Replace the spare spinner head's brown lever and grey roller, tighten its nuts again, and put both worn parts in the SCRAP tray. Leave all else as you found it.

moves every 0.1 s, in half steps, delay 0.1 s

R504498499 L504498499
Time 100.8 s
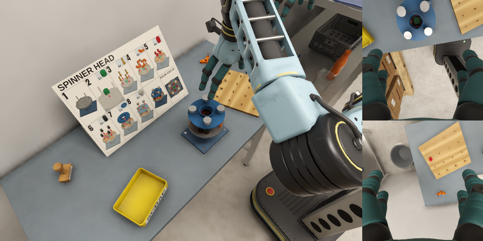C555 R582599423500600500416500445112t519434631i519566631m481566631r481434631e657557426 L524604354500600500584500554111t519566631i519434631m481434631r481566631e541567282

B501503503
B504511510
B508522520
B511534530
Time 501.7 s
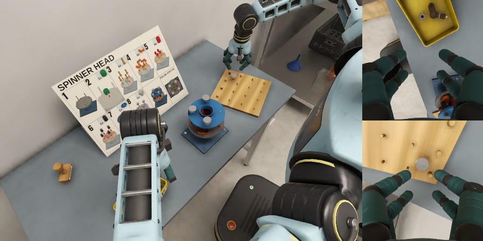C555 R548662433501600509401500516032t518476631i519524631m481523631r481476631e621585434 L476639307500600500450500587046t519531631i519469631m481468631r481531631e491581231

R502538502e494520503
R502550502e490526504
R502552500
R502542500
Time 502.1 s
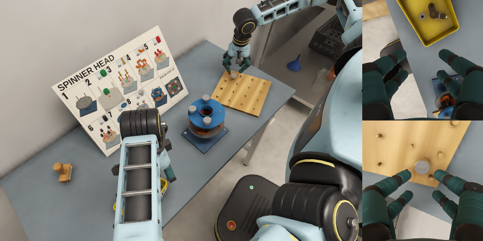C555 R549668433502600508401500516032t518476631i519524631m481523631r481476631e620588434 L476639307500600500450500587046t519531631i519469631m481468631r481531631e491581231

R502530498500498500500
hold
hold
hold
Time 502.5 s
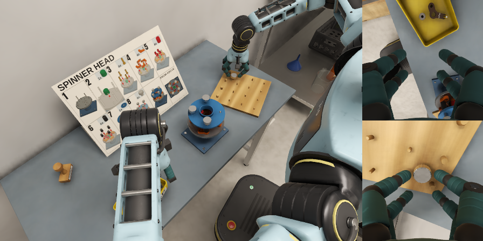C555 R549672433502600508401500516032t518476631i519524631m481523631r481476631e619590434 L476639307500600500450500587046t519531631i519469631m481468631r481531631e491581231

hold
Rt500504500i500495500m500495500r500505500
hold
Rt500504500m500495500
Rt500504500i500496500m500495500r500505500
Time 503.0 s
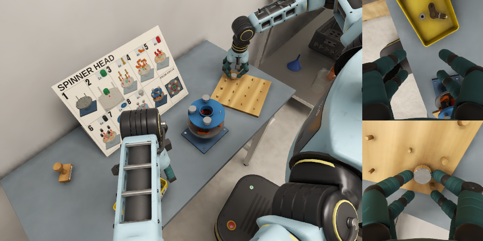C555 R549673433502600508401500515025t518479631i519521631m481520631r481480631e619590434 L476639307500600500450500587046t519531631i519469631m481468631r481531631e491581231

Rt500504500i500496500m500496500r500505500
Rt500499500i500498500
Rt500504498i500492497m500493497r500507497
Rt500510497i500483494m500485494r500514494
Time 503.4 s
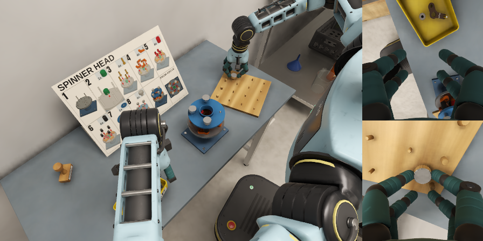C555 R549672433502600508401500515023t518480631i519519631m481516631r481485631e619590434 L476639307500600500450500587046t519531631i519469631m481468631r481531631e491581231

Rt500515494i500478490m500480490r500519490
Ri500479491m500484492r500515493
R502494500t500515495i500478491m500488495r500511495
R502486500i500477490m500489495
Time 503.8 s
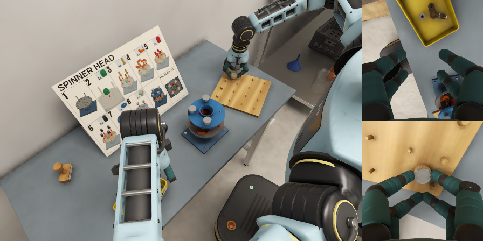C555 R549672433502600508401500515019t518483630i519518631m481505627r481494627e619590434 L476639307500600500450500587046t519531631i519469631m481468631r481531631e491581231

R499470496500496500500
R497456492500488500500
R488444478500464500500
R477436459500434500500
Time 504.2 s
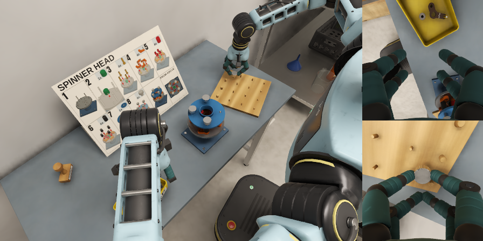C555 R548667432501600509400500510019t518483630i519518631m481505627r481494627e620589434 L476639307500600500450500587046t519531631i519469631m481468631r481531631e491581231

R465434437500400500500e477472498
R455436416500372500500
R453438403500354500500
R451440395500346500500
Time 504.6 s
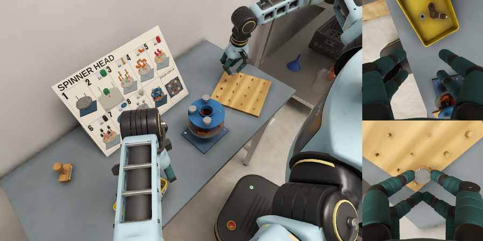C555 R541657421496600508412500452019t518483630i519518631m481505627r481494627e616584434 L476639307500600500450500587046t519531631i519469631m481468631r481531631e491581231

R455440390500344500500e446472493
R458440387500342500500e444468491
R464440386500342500500e441466488
R468440384500342500500
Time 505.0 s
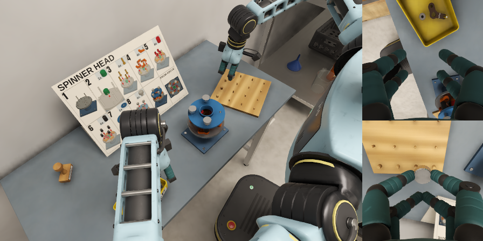C555 R534648404492600503478501403019t518483630i519518631m481505627r481494627e608580433 L476639307500600500450500587046t519531631i519469631m481468631r481531631e491581231

R474440383498342500500
R478442384498342500500
R482446385498342500500e427484476
R485454387498342500500e422484471
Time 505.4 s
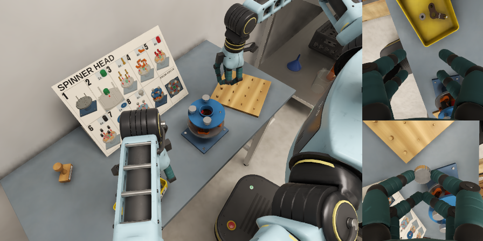C555 R530639386493600496558501419019t518483630i519518631m481505627r481494627e597577430 L476639307500600500450500587046t519531631i519469631m481468631r481531631e491581231

R486462387500342500500e417488466
R489470388500342500500e414494462
R490476394498348500500e413500456
R492482404498356500500e419504455
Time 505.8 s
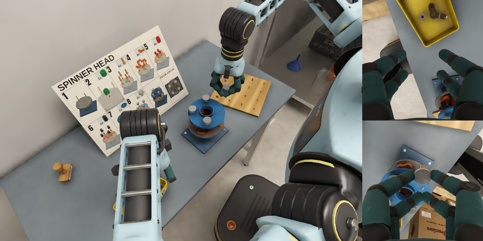C555 R528634371498600493598500480019t518483630i519518631m481505627r481494627e587575426 L476639307500600500450500587046t519531631i519469631m481468631r481531631e491581231

R495486424498382500500e434506461
R496490444498412500500e452506470
R500492467498448500500
R501496484498474500500
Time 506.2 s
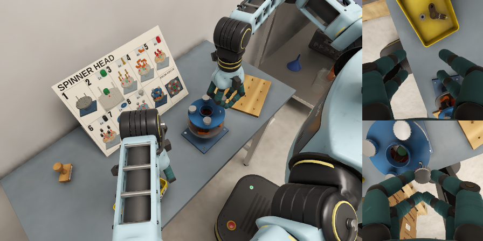C555 R526632358504600493590500544019t518483630i519518631m481505627r481494627e575575419 L476639307500600500450500587046t519531631i519469631m481468631r481531631e491581231

hold
hold
hold
hold
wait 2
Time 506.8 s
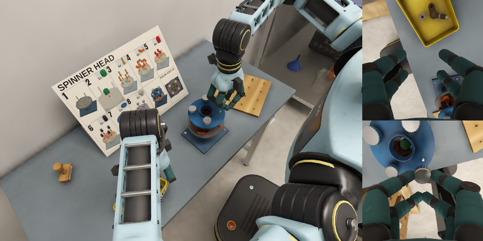C555 R526632357504600492588500547019t518483630i519518631m481505627r481494627e575576419 L476639307500600500450500587046t519531631i519469631m481468631r481531631e491581231

R505500503
hold
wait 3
R502506502
R502516502
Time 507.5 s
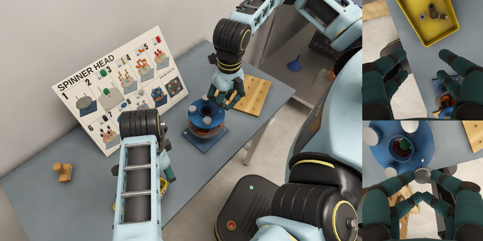C555 R526632358504600492588500547019t518483630i519518631m481505627r481494627e575576419 L476639307500600500450500587046t519531631i519469631m481468631r481531631e491581231

R504538501
R504554501500502502500
R504554501
R502542502
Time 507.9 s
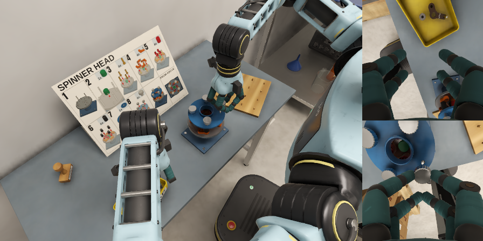C555 R526638358504600492588500547019t518483630i519518631m481505627r481494627e574579420 L476639307500600500450500587046t519531631i519469631m481468631r481531631e491581231

R502524500
hold
hold
hold
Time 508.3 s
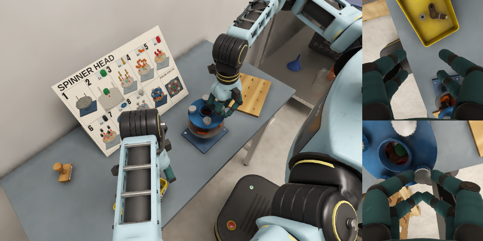C555 R526642358503600493589501546019t518483630i519518631m481505627r481494627e574580420 L476639307500600500450499587046t519531631i519469631m481468631r481531631e491581231

hold
R496500499500550500500e499488496
R489500498500598500500
R484502499500642500500e501476494
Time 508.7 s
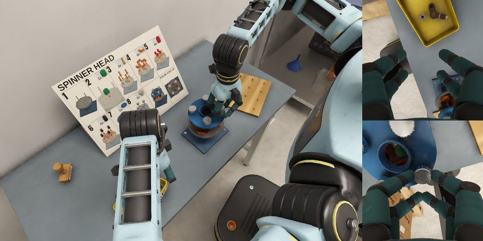C555 R525642358502600492596500530019t518483630i519518631m481505627r481494627e574579420 L476639307500600500450500587046t519531631i519469631m481468631r481531631e491581231

R480502501500660500500e501474492
R479500508498666500500e503472491
R482500511498666500500e503472491
R485500517498668500500e502470489
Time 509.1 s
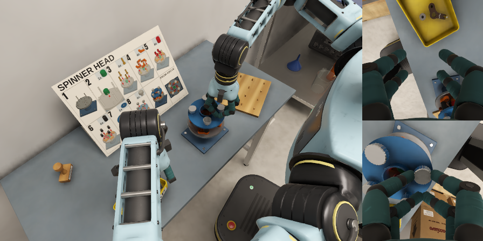C555 R522642358495600494585500447019t518483630i519518631m481505627r481494627e574575418 L476639307500600500450500587046t519531631i519469631m481468631r481531631e491581231

R487502520500668500500e502468489
R492502524500668500500e502468487
R498502525500668500500e502468486
R502502526500666500500e504468487
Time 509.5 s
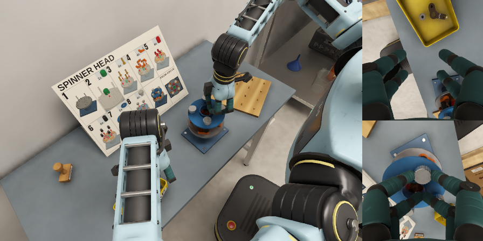C555 R520642361492600500511500401019t518483630i519518631m481505627r481494627e575570417 L476639307500600500450500587046t519531631i519469631m481468631r481531631e491581231

R508502525500666502500e504468485
R514502522500668502500e504468485
R518502519500668502500e503470483
R521502517500668500500e501470482
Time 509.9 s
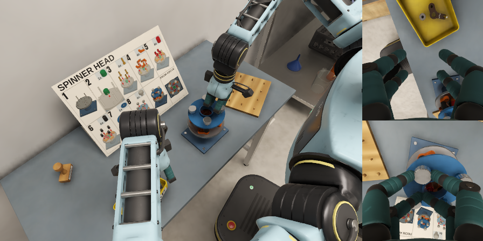C555 R521642365494600506429500429019t518483630i519518631m481505627r481494627e575565414 L476639307500600500450500587046t519531631i519469631m481468631r481531631e491581231

R524502512500668500500e501470482
R525502506500668500500e501470480
R527502501500668500500e503470479
R526502496500668500500e502470477
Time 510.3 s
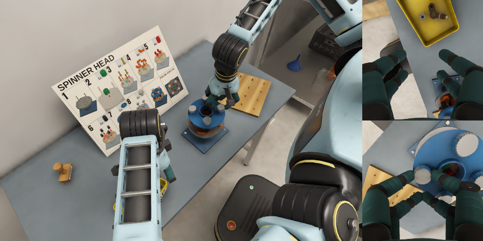C555 R525642366501600508401500511019t518483630i519518631m481505627r481494627e576560411 L476639307500600500450500587046t519531631i519469631m481468631r481531631e491581231

R525502490500668500500e502468475
R522500486500668498500e503468473
R517498483500668498500e503466471
R513494480500668498500e505464469
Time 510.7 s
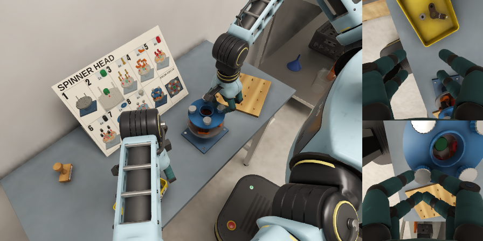C555 R528642364507600504446500584019t518483630i519518631m481505627r481494627e577555408 L476639307500600500450500587046t519531631i519469631m481468631r481531631e491581231

R509494480500658500500e504464467
R505494485500618500500
hold
R502494498500530500500
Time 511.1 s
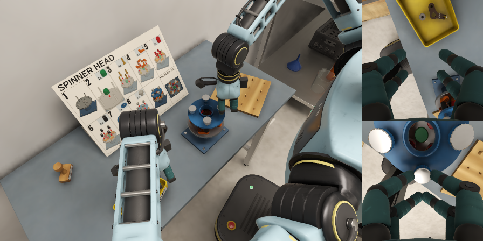C555 R528642361508600499514500599019t518482631i519517631m481505627r481494627e577550404 L476639307500600500450500587046t519531631i519469631m481468631r481531631e491581231

R502494500
hold
hold
R504498501500498502500t500512496i500483493m500492496r500508496
R504500501500490502500t500504499i500494498m500497499r500503499
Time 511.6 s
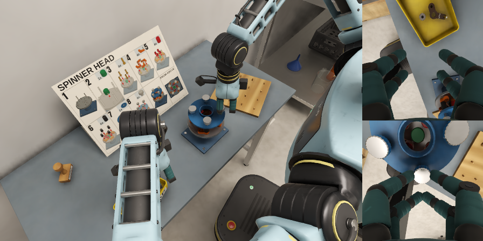C555 R528642361509600498518500598019t518482631i519517631m481505627r481494627e577550403 L476639307500600500450500587046t519531631i519469631m481468631r481531631e491581231

R501500506500448502500t500499500i500501500m500501500r500499500
R494498513500400500500t500497500i500503500m500503500r500497500e491526518
R491496516500362500500t500495500i500504500m500505500r500495500e488534522
R486496515500342500500e488536522
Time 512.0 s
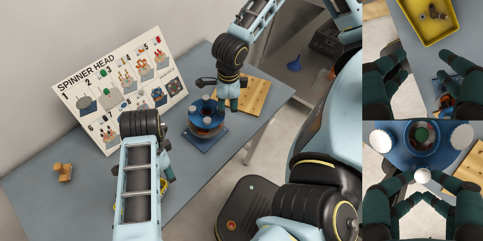C555 R528641362508600501488500599024t518480631i519520631m481507628r481492628e576553405 L476639307500600500450500587046t519531631i519469631m481468631r481531631e491581231

R488498510500336500500t500498500i500502500m500508501r500492501e490536524
R489498508500334500500m500510502r500491502e492534524
R491498508500334500500m500510503r500491503e496532525
R491498506500334502500r500493503e498532525
